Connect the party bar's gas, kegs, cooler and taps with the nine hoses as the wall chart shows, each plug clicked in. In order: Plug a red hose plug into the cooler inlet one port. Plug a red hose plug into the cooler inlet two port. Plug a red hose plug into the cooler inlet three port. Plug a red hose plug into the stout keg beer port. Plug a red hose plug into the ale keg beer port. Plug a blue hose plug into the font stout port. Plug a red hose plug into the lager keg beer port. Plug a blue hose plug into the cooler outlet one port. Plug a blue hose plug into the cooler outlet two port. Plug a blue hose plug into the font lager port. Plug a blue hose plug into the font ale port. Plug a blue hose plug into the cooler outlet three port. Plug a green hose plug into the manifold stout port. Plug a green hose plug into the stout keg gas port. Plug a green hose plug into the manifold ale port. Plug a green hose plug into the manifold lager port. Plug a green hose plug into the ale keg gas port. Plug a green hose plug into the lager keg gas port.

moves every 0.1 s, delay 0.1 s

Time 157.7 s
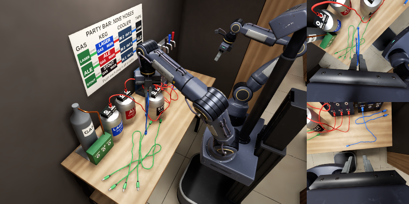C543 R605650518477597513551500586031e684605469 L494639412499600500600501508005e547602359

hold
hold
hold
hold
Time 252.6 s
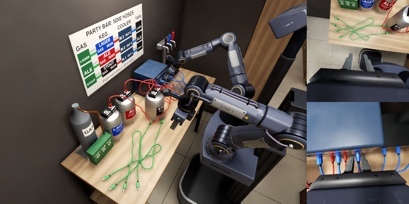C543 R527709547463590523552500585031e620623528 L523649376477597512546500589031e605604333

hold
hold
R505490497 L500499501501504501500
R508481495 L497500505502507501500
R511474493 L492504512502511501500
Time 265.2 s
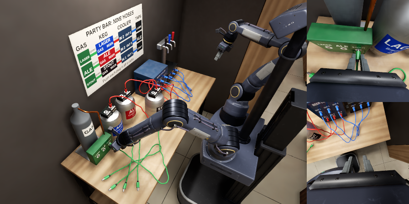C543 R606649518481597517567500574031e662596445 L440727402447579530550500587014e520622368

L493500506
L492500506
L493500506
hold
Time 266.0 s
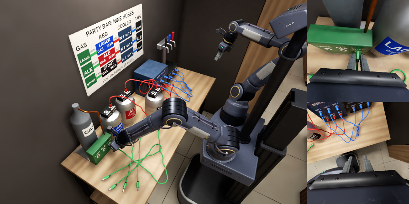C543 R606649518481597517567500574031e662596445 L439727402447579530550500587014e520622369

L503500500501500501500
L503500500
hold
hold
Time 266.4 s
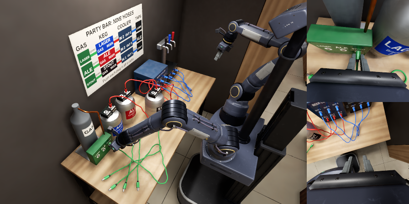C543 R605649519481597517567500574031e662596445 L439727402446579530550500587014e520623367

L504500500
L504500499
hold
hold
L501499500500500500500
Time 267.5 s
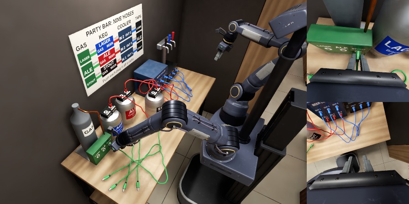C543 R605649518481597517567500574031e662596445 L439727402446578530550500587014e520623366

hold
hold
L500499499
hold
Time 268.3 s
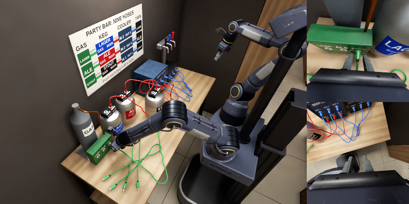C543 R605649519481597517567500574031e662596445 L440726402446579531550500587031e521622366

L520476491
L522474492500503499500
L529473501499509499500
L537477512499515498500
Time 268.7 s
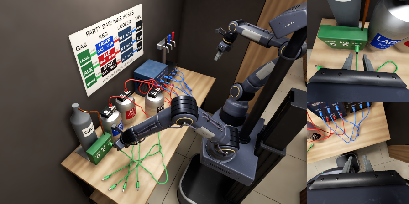C543 R606649518481597517567500574031e662596445 L448717399448579532553500585031e528614363

L544481523499518497500
L548486530499519497500
L548491534498520497500
L548494535498520497500
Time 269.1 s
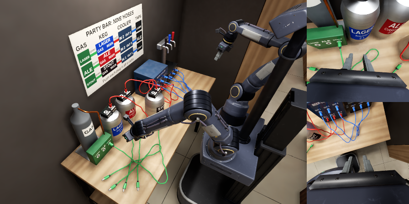C543 R606649518481597517567500574031e662596445 L469710411463582544576499565031e540605362

L549498535498519498500
L549501533498519498500
L548506533498519499500
L547510531498519499500
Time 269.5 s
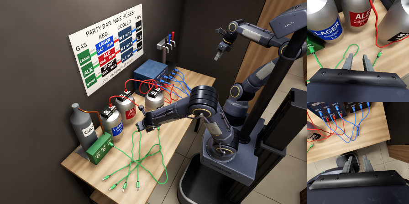C543 R606649519481597517567500574031e662596445 L488710424477584549590499544031e543603363

L545516528497519499500
L542523526497519500500
L534530520497518500500
L524534512498515500500
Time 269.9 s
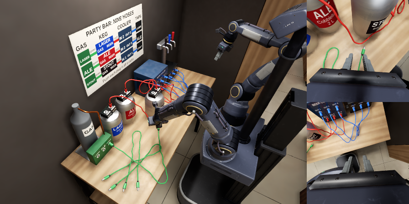C543 R606649519481597517567500574031e662596445 L507720437493587549599500515031e537606369

L513530506499510500500
L505521502
L501510500
L501503499
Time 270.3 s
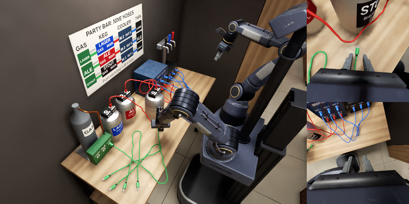C543 R605649519481597517567500574031e662596445 L511730439497587549600500506031e528613371

hold
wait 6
L500499500
hold
hold
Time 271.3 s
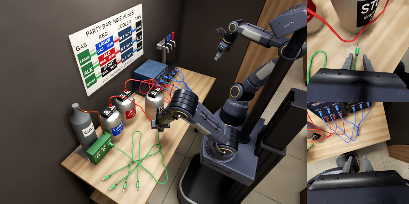C543 R606649519481597517567500574031e662596445 L510730438497587549600500506031e528613371

hold
L499506504500503500500
L497512508501506500500
L498513508501506500500
L499509505501504500500
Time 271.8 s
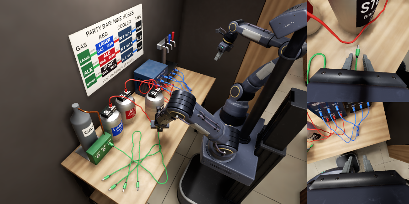C543 R606649519481597517567500574031e662596445 L510733440499587550600500502031e525616372

L500506503
L500505502
L501505502
L501505502
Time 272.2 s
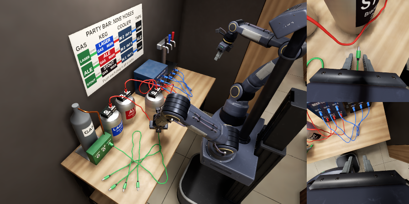C543 R606649519481597517567500574031e662596445 L509736442501586550600500498031e522620373

L501505501
L501505501
L501504502
L501504502
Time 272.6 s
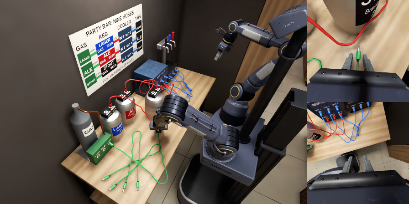C543 R606649519481597517567500574031e662596445 L509739443501586550600500498031e519622374

hold
hold
hold
L501499500500500501469
hold
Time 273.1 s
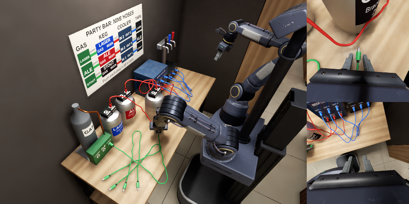C543 R606649519481597517567500574031e662596445 L509740443501586550600500498031e519623374

hold
hold
hold
hold
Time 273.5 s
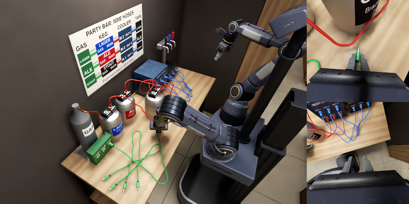C543 R606649519481597517567500574031e662596445 L509740444501587550600500498014e519623374

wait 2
L501490496
L501479492500501500500e516481496
L501470489500504500500
L501465487500507501500
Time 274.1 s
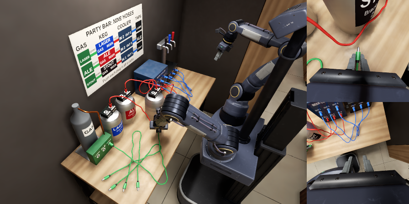C543 R605649519481597517567500574031e662596445 L509736442501586550600500498014e522619373

L502459483500512502500
L503456481499517504500
L503458481497518506500
L502465483494517507500
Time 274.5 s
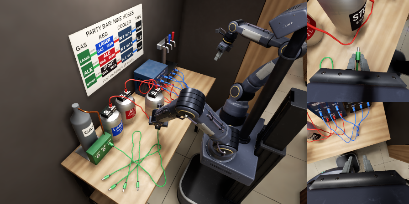C543 R606649518481597517567500574031e662596445 L510717434507587549597505477014e539605365

L502469484492516508500
L501473485492515509500
L501475487492515510500
L501477489492515510500
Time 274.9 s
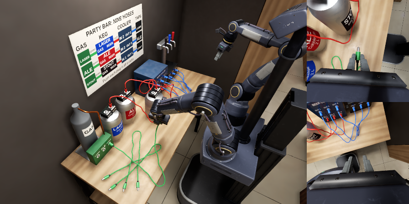C543 R606649519481597517567500574031e662596445 L511704428506593538588513455014e550599362

L501479491492515511500
L500481491493515511500
L500482492494515511500
L500484494494515511500
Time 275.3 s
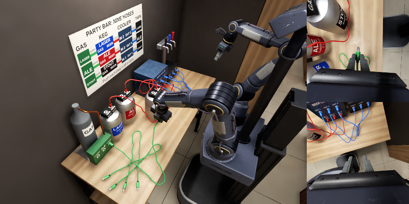C543 R606649519481597517567500574031e662596445 L511697424499596528575519437014e556597360

L500485496493515511500
L500486497494514511500
L499486499495514511500
L499487500494515511500
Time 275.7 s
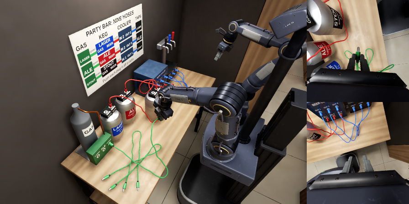C543 R606649519481597517567500574031e662596445 L510690422488597520556523421014e561596358

L499489502494515511500
L499489504494514511500
L499489505495514512500
L498490507495515512500
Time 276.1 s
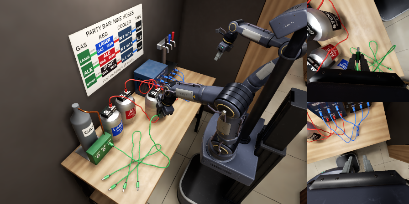C543 R606649519481597517567500574031e662596445 L510685423476596516533523408014e564595356

L498491509495514512500
L498491511495514512500
L497491512496514513500
L497490515496514513500
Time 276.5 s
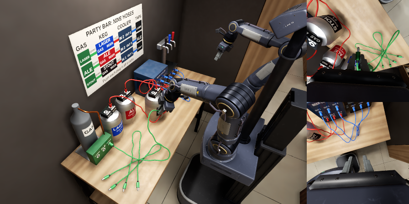C543 R606649519481597517567500574031e662596445 L508681427461591515506519402014e565595356

L496490518496513514500
L496491521496513514500
L496491523497513514500
L496490526498513515500
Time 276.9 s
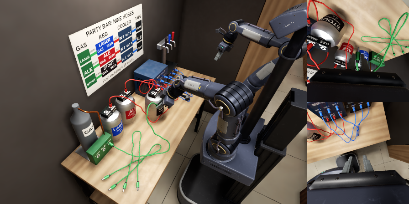C543 R606649519481597517567500574031e662596445 L506677436447583519483512402014e563595359

L495490530500512516500
L494490533500512516500
L494490536501512515500
L494489539503512515500
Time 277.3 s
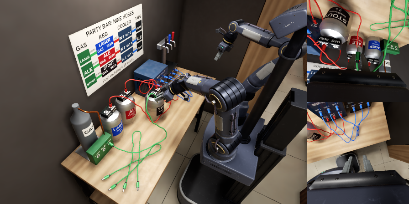C543 R606649519481597517567500574031e662596445 L504674447435571528466505406014e560595364

L494489541504512515500
L494489543505513514500
L496492540504513509500
L497497533502513505500
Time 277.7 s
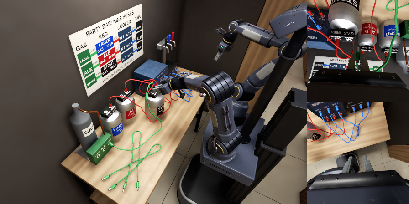C543 R606649519481597517567500574031e662596445 L501669465428555543449500414014e555596374

L499505519501508502500
L499511507
L500509501500501500500
hold
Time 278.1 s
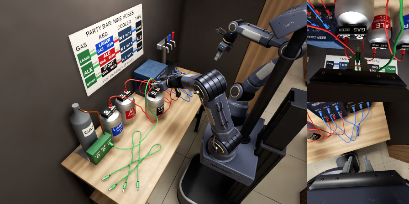C543 R606649519481597517567500574031e662596445 L500671475432551553439500421014e551598380

hold
hold
hold
L501499499
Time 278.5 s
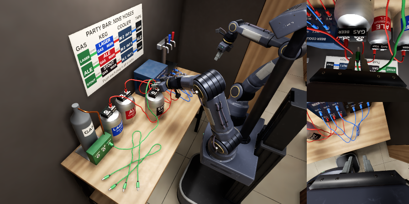C543 R606649519481597517567500574031e662596445 L500672475432551553438500421014e550598380

hold
hold
hold
hold
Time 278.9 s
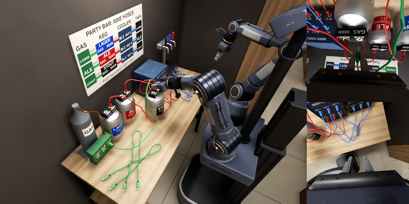C543 R606649519481597517567500574031e662596445 L500672475432551553438500421014e550598380

L500501499
L500503499
L501505498
L501505498500500499500
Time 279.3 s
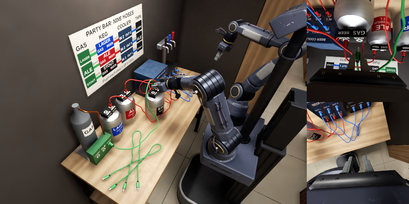C543 R606649519481597517567500574031e662596445 L500673475432551553438500421014e550598380

L501505498
L500505498
L500505498
L501505499
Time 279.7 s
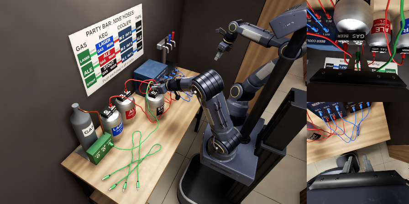C543 R606649519481597517567500574031e662596445 L500676474433552553438500421014e549599381

L501505499
L501505499
L501505500
L501505500
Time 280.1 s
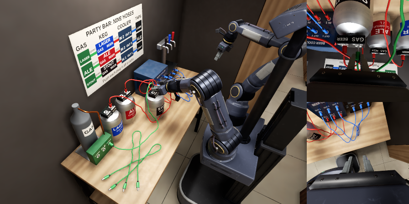C543 R606649519481597517567500574031e662596445 L500678474433552553438500421014e548599382

L500505499
L500505499
L501506499
L501507499499500499500
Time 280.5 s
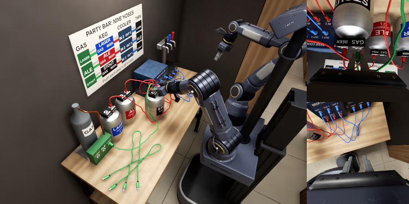C543 R606649519481597517567500574031e662596445 L500680474432551553438500421014e547600383

L501507499
L501507499
L500509499
L500511500
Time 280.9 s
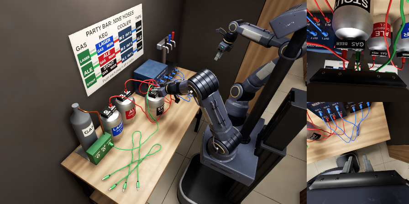C543 R606649519481597517567500574031e662596445 L500682474432551553438500421014e546601384

L500512500
L500509500
hold
hold
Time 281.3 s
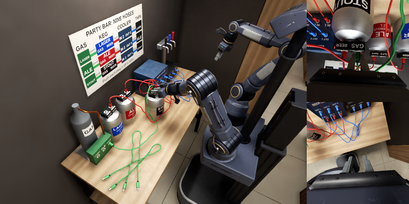C543 R606649518481597517567500574031e662596445 L500683474432550553438500421014e545601385

L500504499
L500500499
L500498499
L500496499
hold
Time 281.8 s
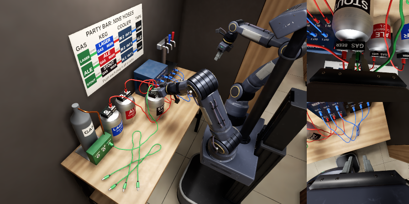C543 R606649519481597517567500574031e662596445 L500683474433552553438500421014e546601384

hold
hold
hold
L500495499
hold
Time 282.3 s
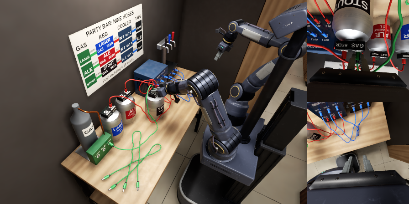C543 R606649519481597517567500574031e662596445 L500683474434553553438500421014e546601384

hold
hold
L501498499
L501500499
L501503499
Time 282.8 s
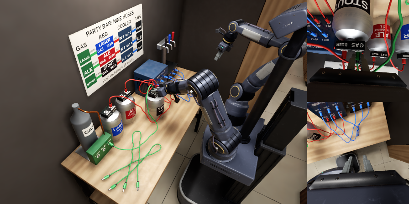C543 R606649519481597517567500574031e662596445 L500682474433553553438500421014e546601384

L500506499
L500509499
L500512499
hold
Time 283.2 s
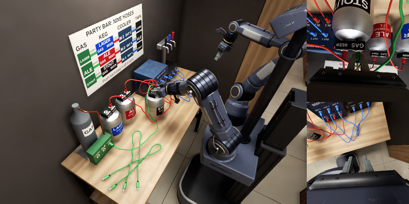C543 R606649518481597517567500574031e662596445 L500683474432551553438500421014e545601385

hold
L500502500499500499500
L500504500498500498500
L500503500
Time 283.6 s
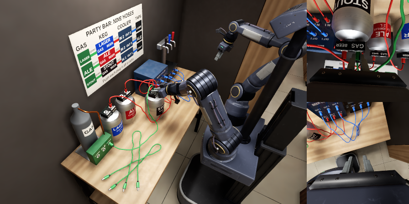C543 R606650518481597517567500574031e662596445 L500683474432550553438500421014e545601385

hold
hold
L500500499
L500498499
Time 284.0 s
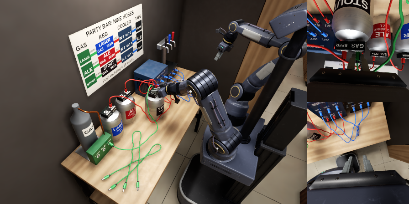C543 R606649519481597517567500574031e662596445 L500683474433552553438500421014e546601385

L500497499
hold
hold
L501499499500500500500
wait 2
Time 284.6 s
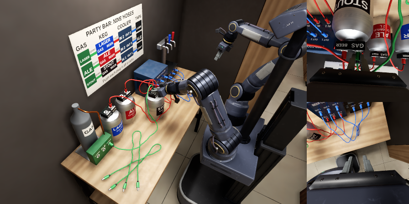C543 R606649519481597517567500574031e662596445 L500683474433553553438500421014e546601385

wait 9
L501499499500500500517
hold
hold
hold
hold
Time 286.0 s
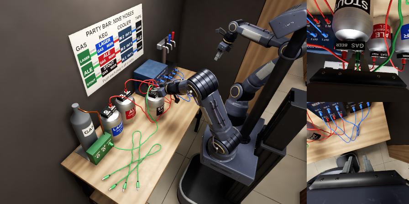C543 R606649519481597517567500574031e662596445 L500683474433553553438500421020e546601385

hold
hold
hold
L507493494
L514487488500500501500
